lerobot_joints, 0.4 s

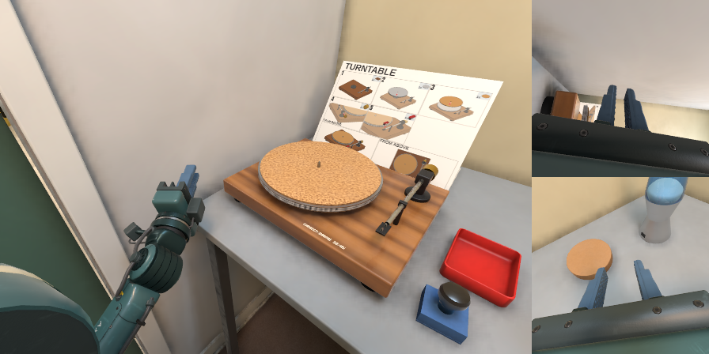R joints 98 63 -93 110 37 -98 -97, 537 -427 170, 55 -65 -53, -71 -69 11, 41. L joints -16 18 9 133 -44 -31 -31, 453 380 115, 91 37 21, -21 -3 98, 14. Torso joints 245. Base. Head 26 34. Camera 109 38 412, 75 36 -55, 43 -90 0
{"right_j1.pos": 98.3, "right_j2.pos": 63.5, "right_j3.pos": -92.6, "right_j4.pos": 110.5, "right_j5.pos": 36.9, "right_j6.pos": -97.6, "right_j7.pos": -96.5, "right_grip.pos": 37, "left_j1.pos": -15.5, "left_j2.pos": 17.5, "left_j3.pos": 8.7, "left_j4.pos": 132.5, "left_j5.pos": -44.2, "left_j6.pos": -30.8, "left_j7.pos": -31.0, "left_grip.pos": 12, "t1.pos": 244.8, "forward.pos": 0.0, "left.pos": 0.0, "turn_left.pos": 0.0, "pan.pos": 25.7, "tilt.pos": 33.6}

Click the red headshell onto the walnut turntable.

{"right_j1.pos": 97.9, "right_j2.pos": 77.1, "right_j3.pos": -89.6, "right_j4.pos": 113.1, "right_j5.pos": 39.7, "right_j6.pos": -98.1, "right_j7.pos": -94.6, "right_grip.pos": 37, "left_j1.pos": -15.5, "left_j2.pos": 17.5, "left_j3.pos": 8.7, "left_j4.pos": 132.6, "left_j5.pos": -44.2, "left_j6.pos": -30.9, "left_j7.pos": -31.0, "left_grip.pos": 12, "t1.pos": 244.8, "forward.pos": 0.0, "left.pos": 0.0, "turn_left.pos": 0.0, "pan.pos": 25.7, "tilt.pos": 33.6}
